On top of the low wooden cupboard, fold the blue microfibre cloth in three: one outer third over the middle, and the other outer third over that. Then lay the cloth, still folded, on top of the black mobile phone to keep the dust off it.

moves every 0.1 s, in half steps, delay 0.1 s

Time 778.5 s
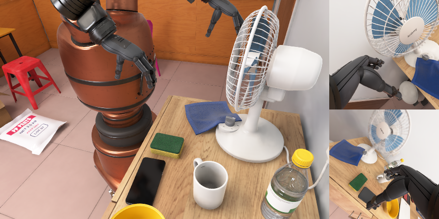C539 R476572372500600501595501469081t513490603i518589604m503590605r489590602e405466388 L542567423500600501405499532080t513510603i518411604m503411605r489410602e484467475

hold
Lm500501500
Li498500500m500516499r500509501
Li497500500m500537488r500536496
Li496500500m501547468r502554473
Li497500500m502535463r502544457
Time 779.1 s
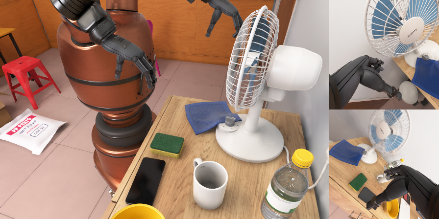C539 R476572372500600501595501469081t513490603i518589604m503590605r489590602e405466388 L542567423500600501405499532073t513510603i515411604m503438599r489434602e484467475

Lr502520462
hold
Lm500501494r500501494
Lm500500496r500500496
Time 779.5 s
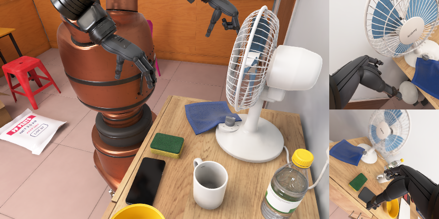C539 R476572372500600501595501469081t513490603i518589604m503590605r489590602e405466388 L542567423500600501405499532060t513511603i513411604m505464566r491467559e484467475

Rm500499500 Lm500500497r500499497
Ri498500500m500484499r500491501
Ri496500500m500463488r500464495
Ri496500500m501453468r502446473
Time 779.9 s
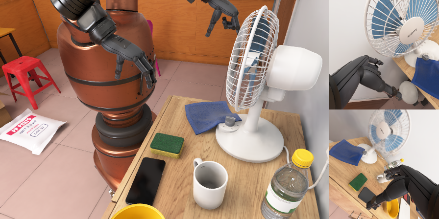C539 R476572372500600501595501469081t513490603i517589604m503580605r489584603e405466388 L542567423500600501405499532061t513511603i513411604m505464563r491466556e484467475

Ri497500500m502465463r502457456
Rr502481461
Rr501497479
Rm500499494
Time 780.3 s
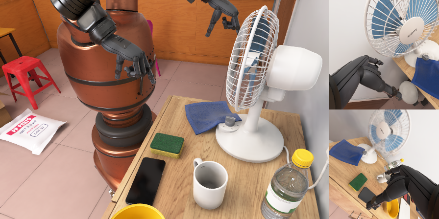C539 R476572372500600501595501469061t513490603i513589604m505537568r491534560e405466388 L542567423500600501405499532061t513511603i513411604m505464563r491466556e484467475

Rt500501500i500499500m500500496r500500497 Lt500499500i500501500
R507508502500496500500t500508501i499491500m500500497 L494508499t500492501i499509500
R520520507500488500500t500512496i500486493 L486524498t500488496i499513494
R536536511500480500500t500514490i500485487 L474542495t500485490i500515487
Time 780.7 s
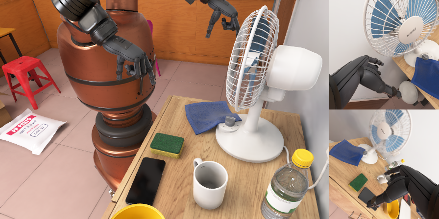C539 R478573372500600501596501471053t513494604i512582604m505537563r492534556e406466387 L541569423500600501405499532053t513506604i513418604m505464563r491466556e484467475

R546552515500476500500t500513487i501489488 L464558492500502500500t500487487i501511488
R556560518500474500500t500511490i501490493 L458568491t500490490i501510493e445540429
R560564520500474500500t501511495i501490498 L455572493t501489495i501511498e479538451
R562568524500474500500t501510498i501490500 L455574493t501490498i501511500e517534475
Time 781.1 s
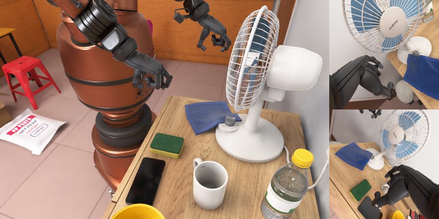C539 R488584375500600501599501489028t513511592i514565591m505536563r491534555e413477373 L533582421500600501406499533028t513489592i513434592m505464563r491466556e475473462

R565570527499472498500t500505499i500495500 L455576493497500500500t500495499i500505500e535536484
R565570524499472498500i500496500e564582455 L454580492i500503500e546544485
R563570521500474500500e563584464 L453578490e551550485
R561570522500474500500t500501500e561586472 L456578491t500499500e555558487
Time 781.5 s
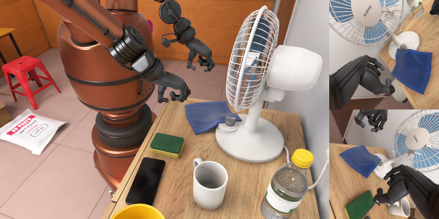C539 R504602381500600501599500512017t513518590i514557591m505536563r491534555e431499360 L521601419500600500406500533017t513482590i514442592m505464563r491466556e484484456

R561572522497474500500t501503500e560584480 L458580494500502500500t501496500i500501500e551566485
R554572519497474500500t500501500e559578489 L462578496t501498500e548572487
R542572516500474500500t501503499i501496499m500500499r500500499e548574494 L472574496t501497499i501505498m500500499r500500499e547576493
R526564511500476500500t500502500i500499500m500500499r501500500e529568496 L483564498t500498500i500501500m500499500e539568496
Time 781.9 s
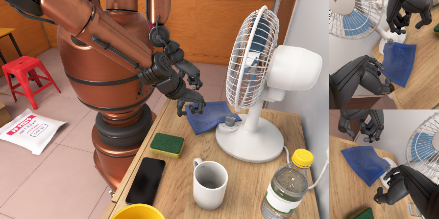C539 R515616385500600500596500529014t514520590i514557591m505536563r491534555e441512357 L514616418500600501406500534014t514480590i514443592m505464563r491466556e492496454

R511550504499480498500t500503499i500497499r500500499e510554497 L492550499t500497499i500503499m500500499e528554497
R503530500499488498500t500501501i499502501m500500501r500500501e500536497 L497530500499500498500t500499501i500498501m500500501e517534500
Rm500500501e496516498 L500512503r500500501
R498500501500498500500
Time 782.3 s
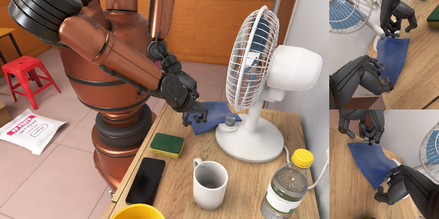C539 R517626386500600500592500540011t514522590i514556592m505536562r492534555e445524357 L512626418500600500406500534010t514477590i515445591m505464562r491466555e498508453

Ri500501500 L500498500
hold
hold
R501512502 L498512501
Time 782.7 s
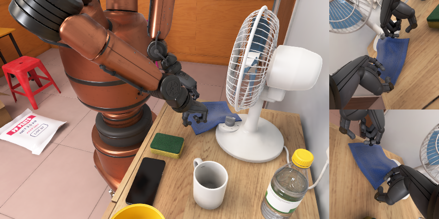C539 R517626386500600500591500541012t514522591i514557592m505536563r492534556e446524357 L512626418500600500406500534011t514477591i515443592m505464563r491466556e498508453

R505524506 L500524503
R507534510 L501534502e517536502
R507540510 L501540502500502500500e526546508
R505538506 L500538503
